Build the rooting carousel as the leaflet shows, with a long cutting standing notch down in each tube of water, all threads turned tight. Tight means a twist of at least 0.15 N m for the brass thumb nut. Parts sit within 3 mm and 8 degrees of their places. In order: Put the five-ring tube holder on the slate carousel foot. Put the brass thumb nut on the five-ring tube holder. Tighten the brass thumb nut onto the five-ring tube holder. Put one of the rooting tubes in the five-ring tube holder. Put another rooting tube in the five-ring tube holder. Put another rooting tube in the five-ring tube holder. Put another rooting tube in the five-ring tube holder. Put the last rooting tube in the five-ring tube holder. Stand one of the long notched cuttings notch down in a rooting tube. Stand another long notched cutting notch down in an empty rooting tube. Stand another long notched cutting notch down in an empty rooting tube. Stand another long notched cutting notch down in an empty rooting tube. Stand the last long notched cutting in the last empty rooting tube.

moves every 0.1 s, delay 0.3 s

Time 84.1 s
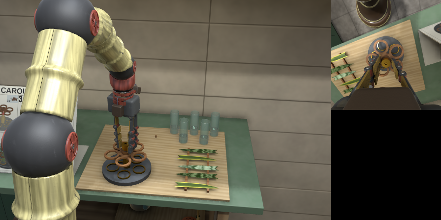C530 R469672497500600500408500538036e457547409

hold
hold
hold
hold
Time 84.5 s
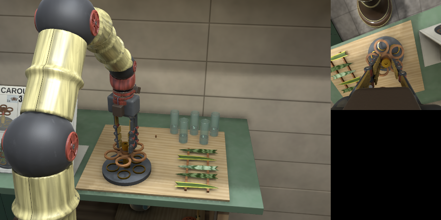C530 R469672497500600500407500538036e457547410

hold
hold
hold
R500498498500500500494
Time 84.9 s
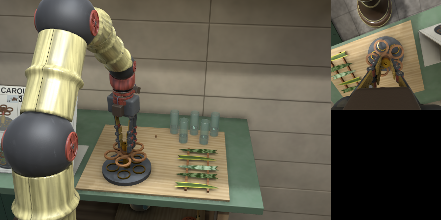C530 R469672497500600500407500538026e457547410

hold
hold
hold
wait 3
R500498499500523500500
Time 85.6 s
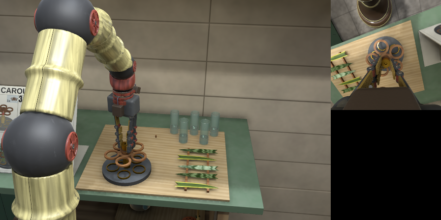C530 R469672497500600500407500538026e457547409

R500498499500545500500
R500498499500557499500
R500498499500557499500
R500498499500557499500
R500498499500557499500
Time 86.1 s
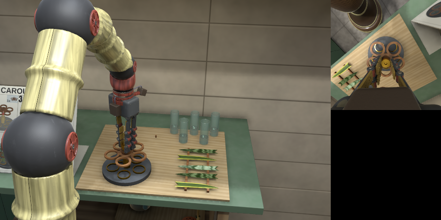C530 R469672497499600500430500571026e457547409

R500498499499558499500
R500498499499558500500
R500498499500558500500
R500499499500555500500
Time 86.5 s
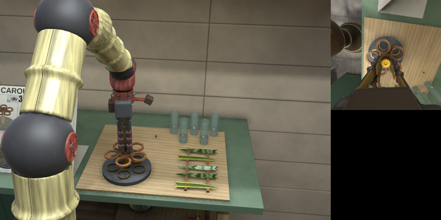C530 R469672497500600501503499600026e457547409

R500502499500542500500
R500505499500531500500
R500506499499533500500
R500506499499541499500
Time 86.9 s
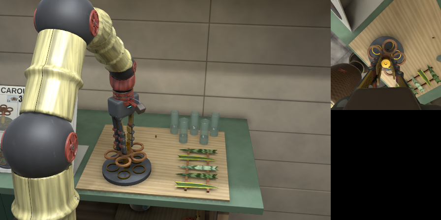C530 R469672497500600501573500568025e457547409

R500506499499546500500
R499505499500548500500
R500504498500548500500
R500504498500548500500
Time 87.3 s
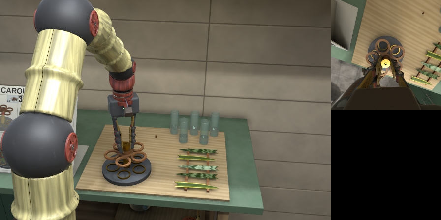C530 R469673497500600500597500524026e457547410

R500504498500548500500
R500504498499545499500
R500504499499530500500
hold
